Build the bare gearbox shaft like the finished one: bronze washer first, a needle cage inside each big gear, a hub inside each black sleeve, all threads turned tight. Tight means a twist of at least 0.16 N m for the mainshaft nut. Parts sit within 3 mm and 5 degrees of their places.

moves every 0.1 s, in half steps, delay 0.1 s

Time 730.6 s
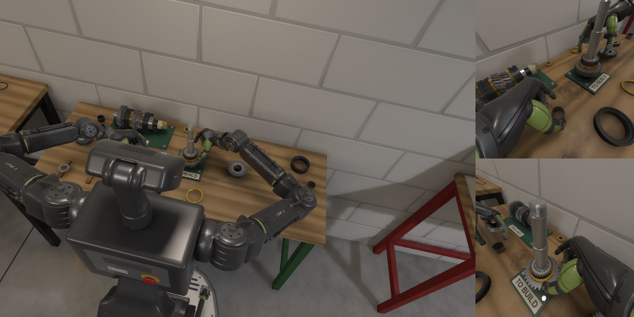C553 R490755451450586489475499597045t515506624i515588625m506543574r490540566l479540559e574724379 L430764448544586473445501416031t515485624i515421626m506456574r490460566l478461560e339708394

R602474507500504500500
R607488504500508500500
R608500500500510500500
R608506500500510500500
R608506500500510500500
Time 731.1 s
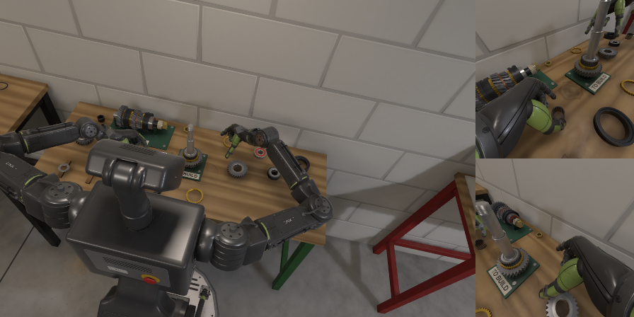C553 R516750454450586491481499598064t515492624i515601625m506543574r490540566l479540559e583719368 L430764448544586473445501416031t515485624i515421626m506456574r490460566l478461560e340708394

R606506500500510500500
R606508498500508500500
R606506498500508500500e513492473
R606506500500510500500e511488475
R608506500500510500500
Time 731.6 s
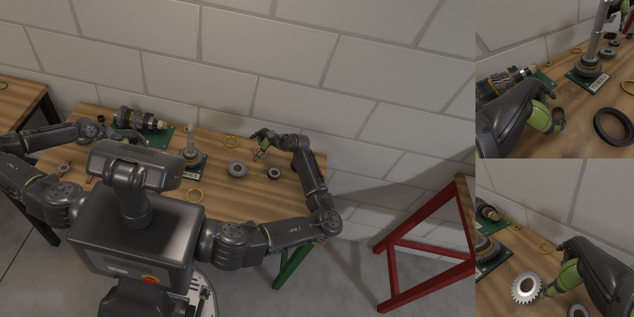C553 R545752454449586495489499599064t515492624i515601625m506543574r490540566l479540559e588718358 L431764448544586473445501416031t515485624i515421626m506456574r490460566l478461560e340708394

R608506498500510498500
R606506498500510498500
R604506501500510500500
R604506501500510500500
R602510499500510500500
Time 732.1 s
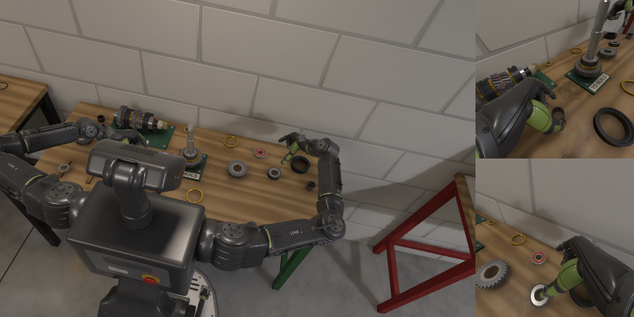C553 R574754455449586500498499600064t515492624i515601625m506543574r490540566l479540559e589717356 L431764448544586473445501416031t515485624i515421626m506456574r490460566l478461560e340708394

R594514499500510500500
R575526499500508500500
R551540500
R528546498
R512538499
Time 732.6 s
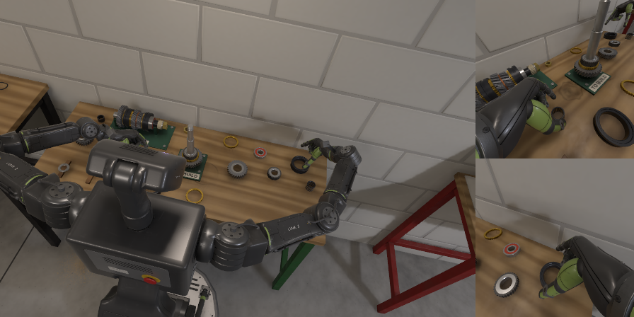C553 R596761455448585504505499600064t515492624i515601625m506543574r490540566l479540559e585718364 L431764448543586473445501416031t515485624i515421626m506456574r490460566l478461560e340708394

R502524498
R498508498
hold
hold
hold
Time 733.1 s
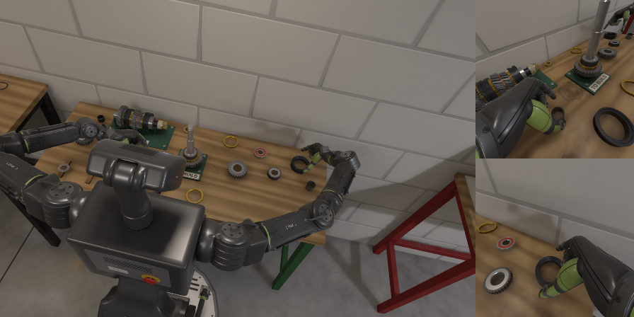C553 R598767455449586504505499600064t515492624i515601625m506543574r490540566l479540559e583720366 L431764448543586473445501416031t515485624i515421626m506456574r490460566l478461560e339708394

hold
hold
R498498498
hold
R498498498
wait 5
R498508500
R497522505
R497532505
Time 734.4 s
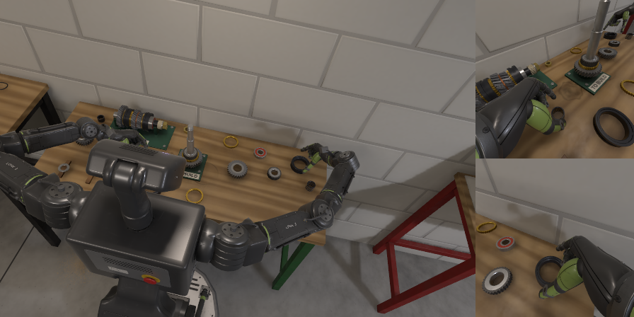C553 R598768455449586504505499600064t515492624i515601625m506543574r490540566l479540559e583721367 L431764448543586473445501416031t515485624i515421626m506456574r490460566l478461560e340708394

R496534501
R498530498
R498522498
R500512498
hold
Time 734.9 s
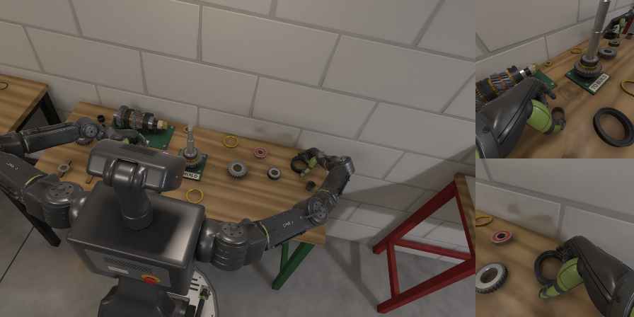C553 R597776456448586504505499600064t515492624i515601625m506543574r490540566l479540559e580724370 L431764448543586473445501416031t515485624i515421626m506456574r490460566l478461560e340708394

hold
R498496498t500506500i500496500
hold
Rt500505500i500496500
Rt500505500i500496500
Rt500505500i500495500
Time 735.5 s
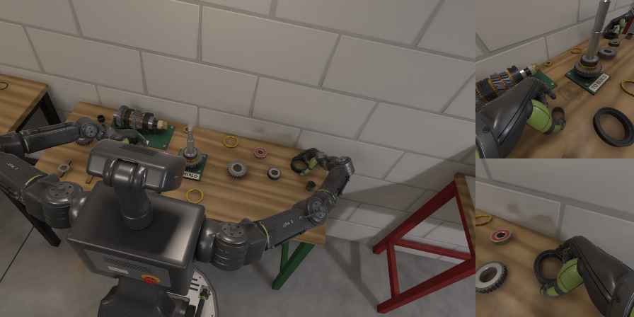C553 R597777456449586504505499600055t515499624i515596625m506543574r490540566l479540559e580724371 L431764448543586473445501416031t515485624i515421626m506456574r490460566l478461560e339708394

Rt500505500i500496500
Rt500499500i500496500
Rt500506501i500495501
Rt501518500i501484500m500500498r500500497l500500498
Rt501530498i502473499m500500497
Rt501532497i502471498m500500497r500500497l501500497
Rt501532497i502471498m500500497r500500497
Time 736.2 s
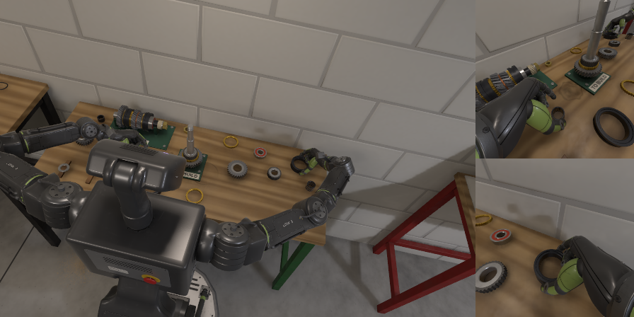C553 R597777456449586504505499600049t515503625i515590626m506543572r490540564l479540558e580724370 L431764448543586473445501416031t515485624i515421626m506456574r490460566l478461560e339708394

Ri502470497m500500497l501501498
Rm500500497r500500497l500500498
Rm500500497r500500497l500500498
R498494498
R498480498m500500497r500501497l500501498
R498460498e515482483
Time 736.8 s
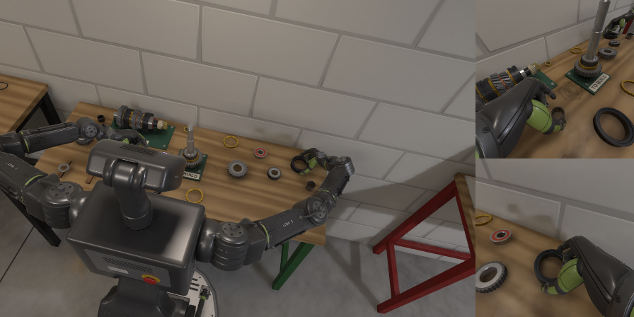C553 R597777456449586503505499600048t515503625i514590626m506543566r491540559l479540554e580724370 L431764448543586473445501416031t515485624i515421626m506456574r490460566l478461560e339708394

R487432499
R471412496t503531497m500501498r499501499l500501498
R444410495502496500500
R423422494500494500500
R409434495500492500500m500501500r500502499
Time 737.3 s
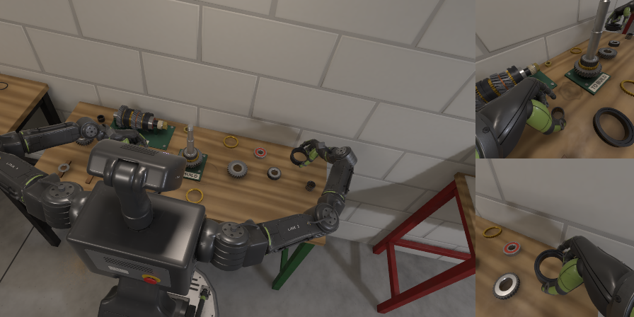C553 R591761456449586503504499600048t514503625i514590626m506544563r490541556l478542551e586719361 L431764448543586473445501416031t515485624i515421626m506456574r490460566l478461560e339708394

R405440493500492502500
R403442494500492502500e509480486
R405442493500492500500e507476492
R403440494500492500500
R405442493500492502500
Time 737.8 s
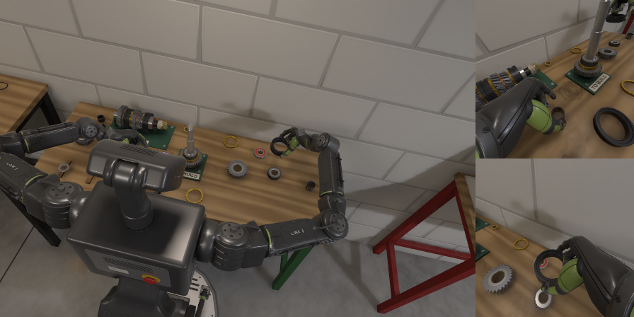C553 R569747454449586500498499600049t514503625i514590626m506545563r490543556l478542551e590713355 L431764448543586473445501416031t515485624i515421626m506456574r490460566l478461560e339708394

R405442493500492502500
R405442493500492500500
R405442493502492500500
R405444493500492502500
R407444493500492502500
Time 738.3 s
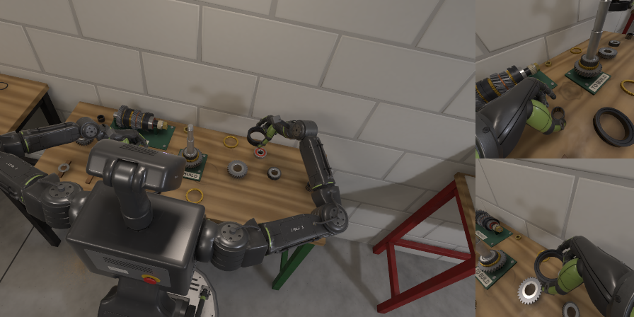C553 R544733453449586496491499600049t514503625i514590626m506545563r490543556l478542551e589710360 L431764448543586473445501416031t515485624i515421626m506456574r490460566l478461560e340708394

R405442493500492500500e483478544
R404442491500492500500e479476547
R404444491500492500500e476474550
R404444491500492502500
R404448491500492502500
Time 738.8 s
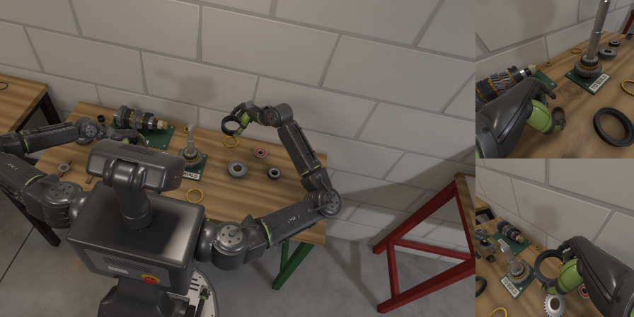C553 R516717451449586493484499599049t514503625i514590626m506545563r490543556l478542551e584705371 L431764448544586473445501416031t515485624i515421626m506456574r490460566l478461560e339708394

R402454492500492502500
R400466492500492500500
R407484493500494500500
R419502494500494500500
R444526495t504531497
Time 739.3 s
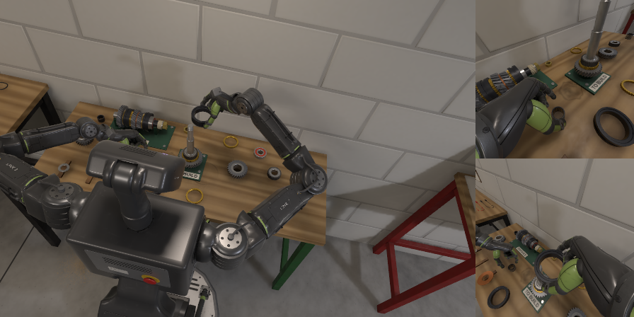C553 R492708450450586489477499597049t514503625i514590626m506545563r490543556l478542551e573699386 L430764448544586473445501416031t515485624i515421626m506456574r490460566l478461560e339708394

R471546496
R491562496
R501572496e510536488
R504580497e509538486
R502584500e507540486
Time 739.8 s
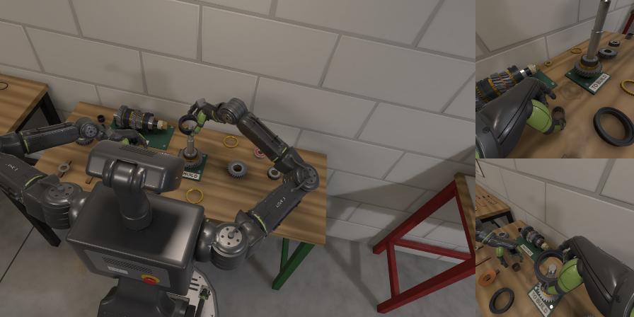C553 R481722449450586488475499597049t515503625i514590626m506545563r490543556l478542551e571706388 L430764448544586473445501416031t515485624i515421626m506456574r490460566l478461560e339708394

R502588498e505544487
R502586498
R502582498
R502572500
R504554497
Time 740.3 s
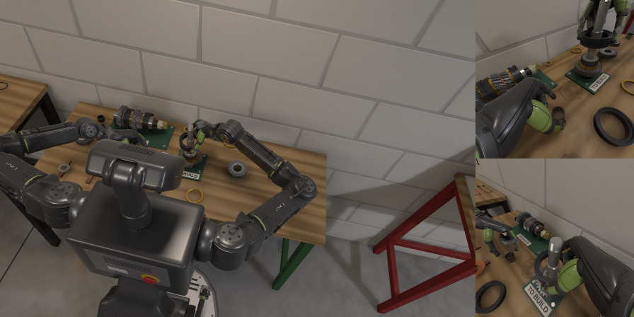C553 R481743449450586488475499597049t515503625i514590626m506545563r490543556l478542551e572717385 L430764448544586473445501416031t515485624i515421626m506456574r490460566l478461560e339708394

R502534498
R502514498
hold
hold
hold
hold
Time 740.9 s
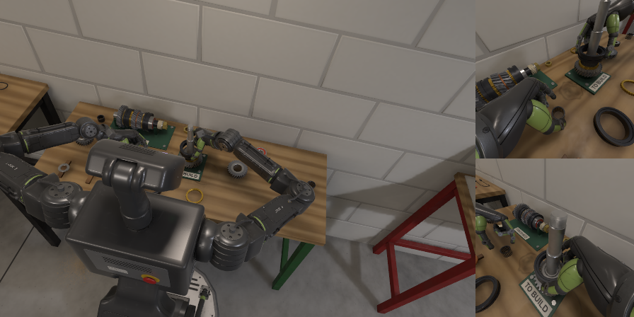C553 R481754449450586488475499597049t515503625i514590626m506545563r490543556l478542551e571722383 L430764448544586473445501416031t515485624i515421626m506456574r490460566l478461560e339708394

hold
R504496497t502531497
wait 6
R502498498
R502502498
R502510498
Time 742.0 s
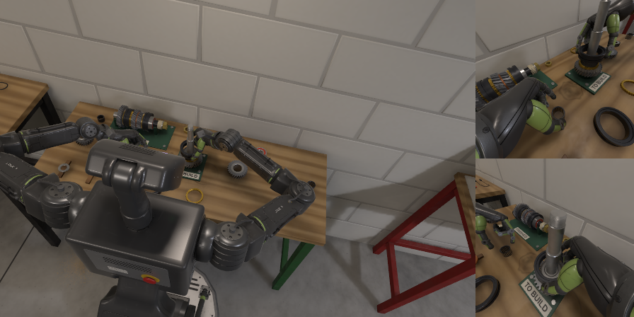C553 R481755449450586488475499597049t515503625i514590626m506545563r490543556l478542551e572722383 L430764448544586473445501416031t515485624i515421626m506456574r490460566l478461560e339708394

R502516498
R502522498t501531497
R502524498
R502514498
hold
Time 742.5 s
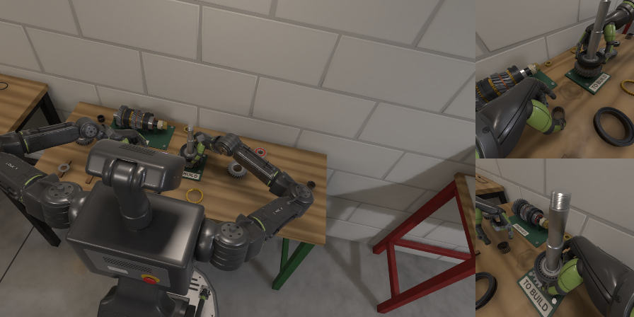C553 R481761449450586488475499597049t514504625i514590626m506545563r490543556l478542551e571725382 L430764448544586473445501416031t515485624i515421626m506456574r490460566l478461560e339708394

hold
R500498498t501516500i501485500
Rt501500500i500499500
Rt500498500i500502500
Rt500496500i500504500
Rt500493500i500507500m500499503r500499502l500499501
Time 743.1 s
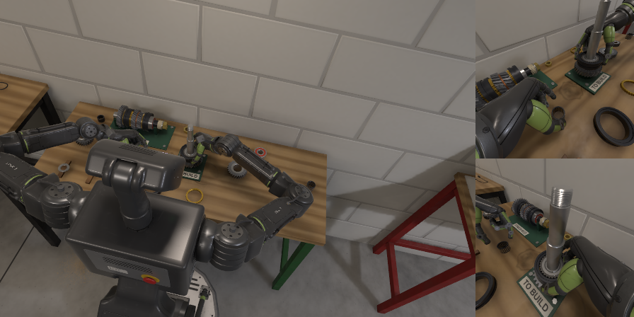C553 R481761449450586488475499597051t514502624i514591625m506545563r490543556l478542551e571725382 L430764448544586473445501416031t515485624i515421626m506456574r490460566l478461560e339708394

Ri501506500m500499507r500496503l500498505
Ri501503500m500498507r500499505l500499504
Rt501500500m500500506r500499503l501498504
Rm500500504r500501505l501499504
Rm500500503l501499504
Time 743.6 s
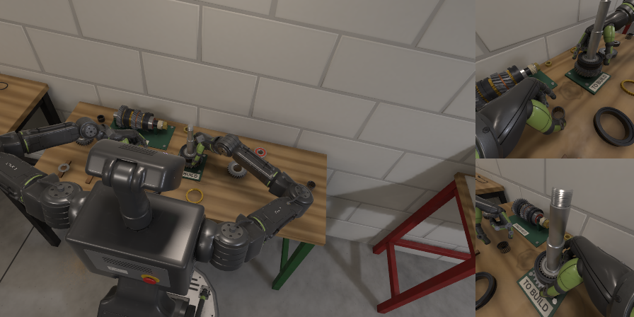C553 R481761449450586488475499597061t515495624i515599625m506543571r490541561l478539556e571725382 L430764448544586473445501416031t515485624i515421626m506456574r490460566l478461560e339708394

Rr500501503l500500503
Rm500500501r500500502
hold
R510492500r500499501
R523484503
R544470507e520476488
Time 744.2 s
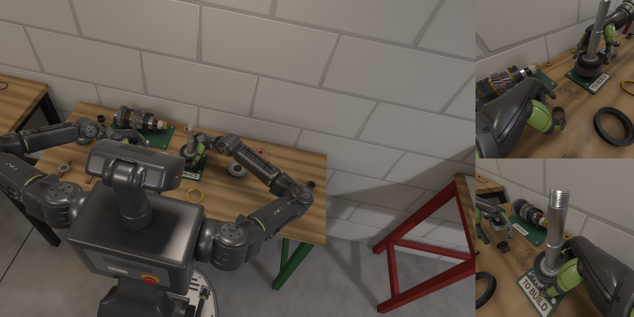C553 R482760449450586488475499597061t515495624i515599625m506543574r490541565l478539559e571725382 L430764448544586473445501416031t515485624i515421626m506456574r490460566l478461560e339708394

R566458511e527466482
R572438513t500511500i500488500
R564420511t500512500
R544404507500496500500t500510500i500490500
R521394504t500502500i500498500
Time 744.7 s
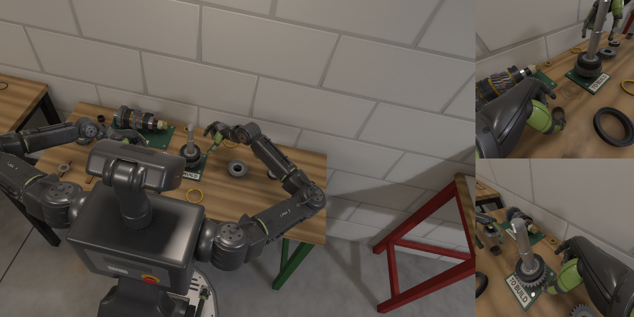C553 R498745453450586488475499597045t515506625i515588626m506543574r490540566l478539559e578717377 L431764448544586473445501416031t515485624i515421626m506456574r490460566l478461560e340708394

R505390497500494500500t500512500i501488500m500500498r500500498l501501498
R498390490500494500500t500503500i500497500m499500500r499500500l501500500e497446515
R493396475500494500500t501514499i501487499m500500498r500500499l500500499
R488406453500494500500t500497500i500504500m500500501r500500501l500500501
R481426430500492500500r500500501
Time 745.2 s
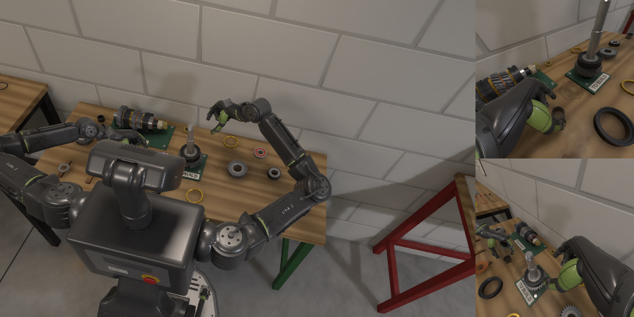C553 R498717450451586485470499595027t516517625i516576625m506543572r490540565l479539559e578704380 L430764448544586473445501416031t515485624i515421626m506456574r490460566l478461560e339708394

R477450411500494500500i499507500m500500502
R473476399500494500500
R472496396500494500500
R473518401500494500500
R475544411500492500500e523508463
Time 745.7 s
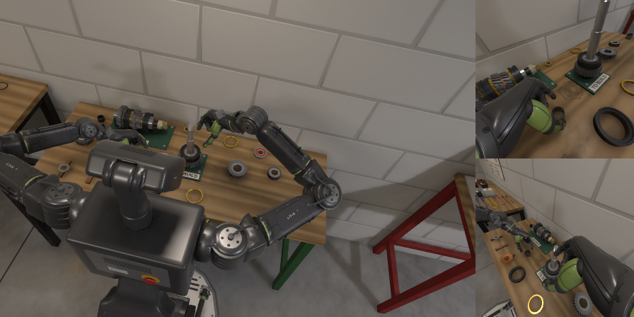C553 R492709425452586484465498594038t515510625i515583626m506543574r490540566l479539559e583699373 L430764448544586473445501416031t515485624i515421626m506456574r490460566l478461560e339708394

R480568426498492500500e519524463
R487588450498494500500e516540468
R492600471500494500500e511548473
R498606488500494500500e505548476
R499608496500494500500e504546479
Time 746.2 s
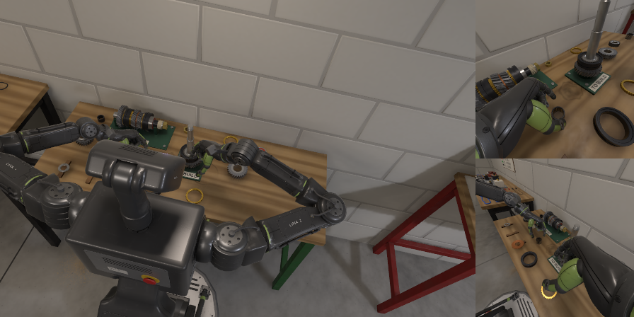C553 R488728411453586481460499592038t515510625i515583626m506543574r490540566l479539559e587707365 L430764448544586473445501416031t515485624i515421626m506456574r490460566l478461560e340708394

R502608500500494500500
R502604500500496500500
R502596500500496500500
R500584498
R500572500
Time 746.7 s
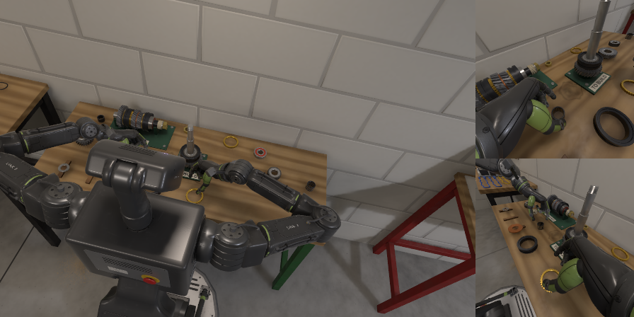C553 R488758411453586477455499589038t515510625i515583625m506543574r490540566l479539559e587719360 L430764448544586473445501416031t515485624i515421626m506456574r490460566l478461560e340708394

R502558498
R502542500
R502524498
hold
R502500500
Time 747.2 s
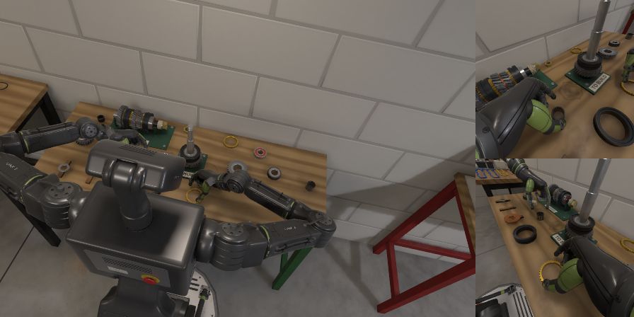C553 R488770411453586477455499589038t515510625i515583625m506543574r490540566l479539559e585725358 L430764448544586473445501416031t515485624i515421626m506456574r490460566l478461560e340708394

R500498500
hold
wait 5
R502512498
R504524497
R504526497
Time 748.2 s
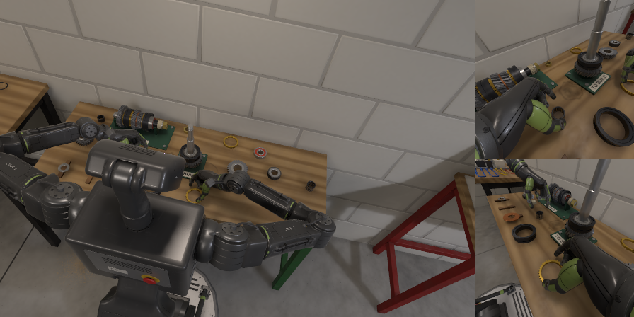C553 R488772411453586478455499589038t515510625i515583625m506543574r490540566l479539559e585726358 L430764448544586473445501416031t515485624i515421626m506456574r490460566l478461560e340708394

R502522498
R500514498
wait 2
Rt499504500i501496500
Rt499508499i501492499m500500498r500500499l500500499
Rm500500497r500500498l500500498
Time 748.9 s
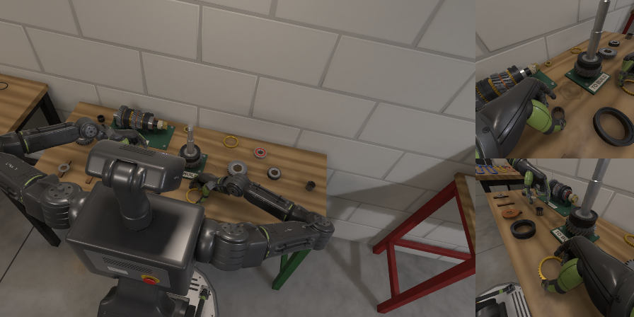C553 R488776411453586478455499589039t516509625i515584625m506543574r490540566l479539559e585728357 L430764448544586473445501416031t515485624i515421626m506456574r490460566l478461560e340708394

Rt499509500i500493500r500500497
Rt499509500i500492500m500500498l500500498
Rt498509499i500491499m500500498r500501498
R502504498t498509499i500491499m500500498r500501498l501501498
Rt498510499i500490499m500500498
Rt498511499i501489499m500500498
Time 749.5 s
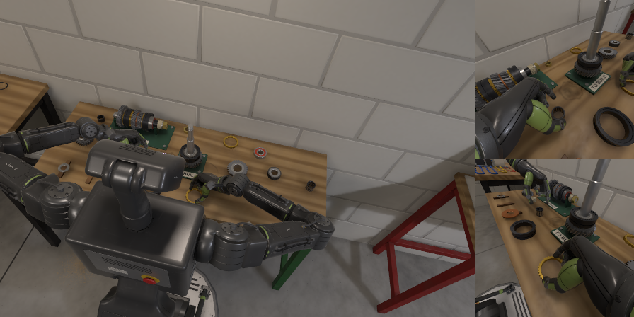C553 R488776411453585478455499589031t518515624i515578625m506544570r490541562l479540556e585728357 L430764448544586473445501416031t515485624i515421626m506456574r490460566l478461560e340708394

Rt498513498i501487498r500500499l500500499
hold
Rt498515498i501485498m500500499r500500498l500500499
Rt498516497i501484497m500501498
R502500498t499517497i502483497r500501499l500501499
R502488498t499519497i502481497r500501499
R502468498
R500438502t500521496i501479496m500500499r500500499l500500499e506470511
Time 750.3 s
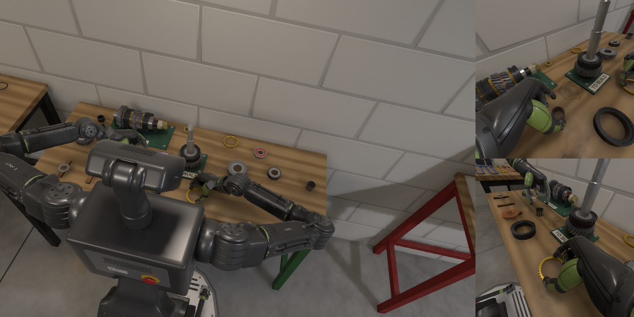C553 R488774411453586477455499589031t516515624i516578626m506545566r490542559l478541554e585727357 L430764448544586473445501416031t515485624i515421626m506456574r490460566l478461560e340708394

R499418506t500522496i501478495e506460517
R497404515502502500500t501523495i502477494m500500498r500501499
R494398522500506500500t501525495i502476494r499501499l501500499
R494398528500508500500t502526495i503475494r499501499
R492400532500508500500t502527494i503474494m500500499r500500499l500501499
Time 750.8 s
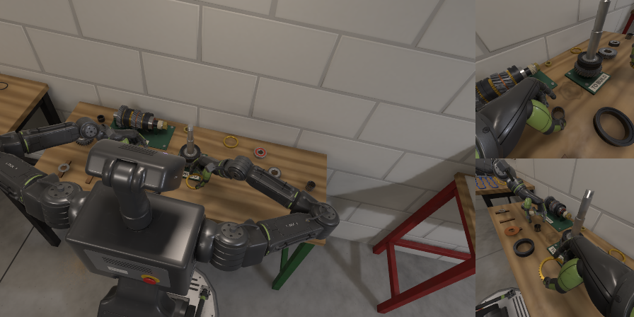C553 R487751415453586479458499591031t515515625i515578625m506545564r490543558l478541552e586718362 L430764448544586473445501416031t515485624i515421626m506456574r490460566l478461560e340708394

R492400532500508502500
R492400532500508502500
R494400532500508500500e484450540
R493402534500508500500
R492404539500510500500
